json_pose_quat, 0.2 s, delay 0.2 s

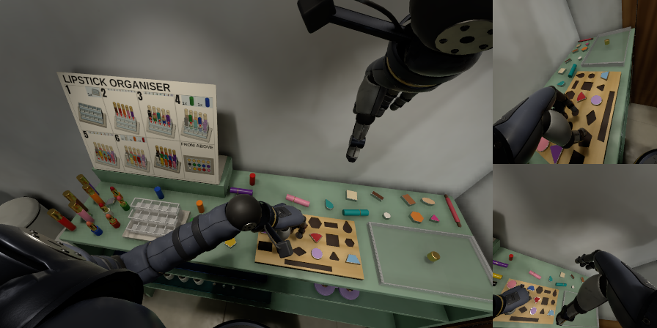R 441 -13 415, 0 0 -100, 100 0 0, 96, tips 15 -12 123, 21 106 124, 4 106 125, -13 107 122, -28 104 102. L 395 22 57, -6 -23 -97, -86 51 -6, 22, tips 15 -21 124, 15 -72 126, 6 -44 71, -10 -39 63, -21 -39 55. Base. Camera 121 33 642, 60 27 -75, 41 -91 0
{"right": {"position": [0.441, -0.013, 0.415], "rotation": [0.000, -0.707, -0.707, 0.000], "gripper": 0.096, "thumb": [0.015, -0.012, 0.123], "index": [0.021, 0.106, 0.124], "middle": [0.004, 0.106, 0.125], "ring": [-0.013, 0.107, 0.122], "little": [-0.028, 0.104, 0.102]}, "left": {"position": [0.395, 0.022, 0.057], "rotation": [0.083, 0.490, -0.864, 0.085], "gripper": 0.022, "thumb": [0.015, -0.021, 0.124], "index": [0.015, -0.072, 0.126], "middle": [0.006, -0.044, 0.071], "ring": [-0.010, -0.039, 0.063], "little": [-0.021, -0.039, 0.055]}, "base": [0.000, 0.000, 0.000]}

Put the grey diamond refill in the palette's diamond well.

{"left": {"position": [0.387, 0.087, 0.059], "rotation": [0.049, 0.559, -0.820, 0.110], "gripper": 0.021, "thumb": [0.015, -0.022, 0.124], "middle": [0.006, -0.044, 0.073], "ring": [-0.010, -0.039, 0.066], "little": [-0.021, -0.038, 0.058]}, "base": [0.000, 0.000, -0.001]}
